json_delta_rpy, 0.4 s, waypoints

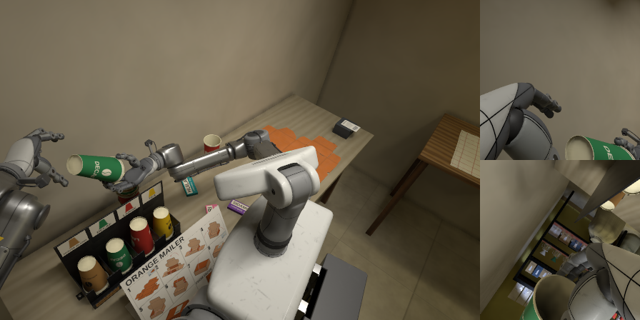R 607 -80 469, 16 68 71, 9 71 -70, 73, tips 11 7 134, 25 97 136, 7 97 135, -11 95 131. L 614 49 605, 8 -62 -78, -73 50 -47, 104, tips 9 10 133, 26 -112 135, 7 -112 135, -11 -44 71. Base. Camera 17 325 1164, 28 -67 -69, -87 -48 12

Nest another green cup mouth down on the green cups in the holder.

{"right": {"position": {"x": -0.2, "y": -0.1, "z": -2.6}, "rotation": {"roll": -0.1, "pitch": 0.2, "yaw": 0.0}, "grip": 0.57, "thumb": {"thumb_x": -1.9, "thumb_y": 4.4, "thumb_z": 0.0}, "index": {"index_x": -0.3, "index_y": -0.4, "index_z": 0.2}, "middle": {"middle_x": 0.2, "middle_y": -2.9, "middle_z": 0.0}, "ring": {"ring_x": -0.6, "ring_y": 0.3, "ring_z": 0.0}}, "left": {"position": {"x": 0.4, "y": 0.2, "z": -0.3}, "rotation": {"roll": 0.7, "pitch": -0.1, "yaw": -0.5}, "thumb": {"thumb_x": 0.4, "thumb_y": -0.1, "thumb_z": -0.2}, "middle": {"middle_x": 0.0, "middle_y": -0.2, "middle_z": 0.0}, "ring": {"ring_x": -0.4, "ring_y": -0.2, "ring_z": 0.0}}, "base": {"forward": 0.1, "left": 0.1, "turn_left": 0.0}}
